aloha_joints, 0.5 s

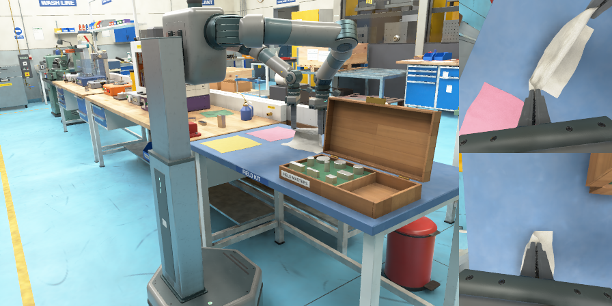R joints 87 33 -122 96 83 -57 -20, 591 -209 96, 0 0 -100, -100 7 0, 3. L joints 84 9 -119 82 -93 60 -156, 599 3 86, -1 0 -100, -78 -62 1, 3. Torso joints 917. Base. Camera -724 -1501 566, 50 82 -30, 85 -53 -5
[1.458, 0.159, -2.071, 1.439, -1.618, 1.039, -2.719, 0.02, 1.515, 0.577, -2.125, 1.678, 1.444, -0.999, -0.352, 0.02, 0.917, 0.000, 0.000, 0.000]

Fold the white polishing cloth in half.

[1.377, 0.109, -2.061, 1.221, -1.587, 1.023, -2.876, 0.01, 1.430, 0.499, -2.112, 1.442, 1.503, -0.953, -0.500, 0.04, 0.918, 0.000, 0.000, 0.000]
